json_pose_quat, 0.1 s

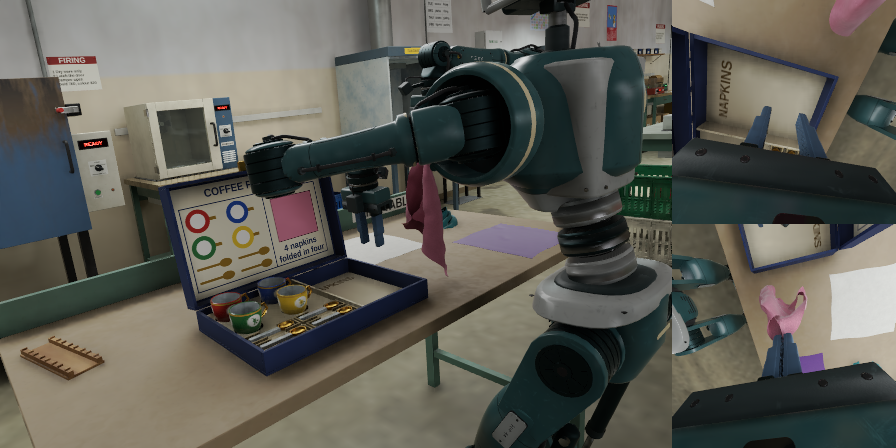R 375 -98 325, 1 10 -100, 100 0 1, 2. L 391 116 143, 0 -10 -100, -100 -1 0, 36. Base. Camera -371 860 449, 74 -63 -24, -66 -75 -10
{"right": {"position": [0.375, -0.098, 0.325], "rotation": [0.031, -0.706, -0.707, -0.038], "gripper": 0.002}, "left": {"position": [0.391, 0.116, 0.143], "rotation": [0.033, 0.709, -0.704, 0.035], "gripper": 0.036}, "base": [0.000, 0.000, 0.000]}

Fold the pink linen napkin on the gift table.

{"right": {"position": [0.376, -0.096, 0.342]}, "left": {"position": [0.389, 0.119, 0.144]}}
